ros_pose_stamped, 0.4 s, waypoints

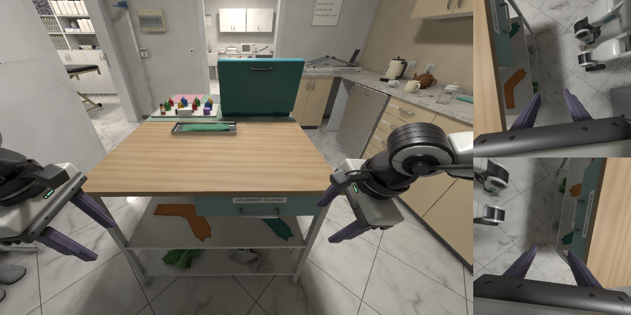R 437 -233 879, 26 9 -96, 97 1 26, 80. L 376 299 899, 10 -17 -98, -99 -1 -10, 60. Base. Head 0 34. Camera 159 0 1259, 83 0 -56, 0 -100 0
right_pose: {position: {x: 0.4374, y: -0.2330, z: 0.8793}, orientation: {x: 0.694, y: 0.707, z: 0.122, w: 0.061}}
right_gripper: {position: 0.0798}
left_pose: {position: {x: 0.3762, y: 0.2991, z: 0.8992}, orientation: {x: 0.704, y: -0.703, z: 0.098, w: 0.026}}
left_gripper: {position: 0.0598}
base: {forward: 0.0000, left: 0.0000, turn_left: 0.000}
head: {pan: -0.001, tilt: 0.595}

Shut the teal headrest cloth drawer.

finished: true
